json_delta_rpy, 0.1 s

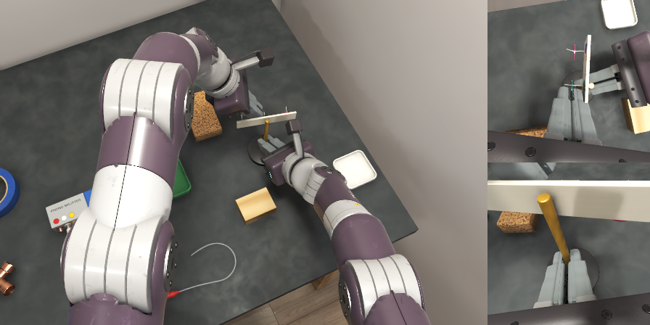R 588 252 842, 44 68 -58, 84 -54 0, 7. L 598 290 934, 27 -36 -89, -85 -52 -5, 5. Camera 144 82 1739, 38 20 -90, 45 -89 0

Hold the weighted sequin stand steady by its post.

{"right": {"position": {"x": 0.5, "y": -0.2, "z": -0.2}, "rotation": {"roll": -0.4, "pitch": 0.2, "yaw": -0.4}, "grip": 0.37}, "left": {"position": {"x": -1.2, "y": 4.6, "z": 8.1}, "rotation": {"roll": -0.1, "pitch": 0.1, "yaw": 0.0}, "grip": 0.18}}
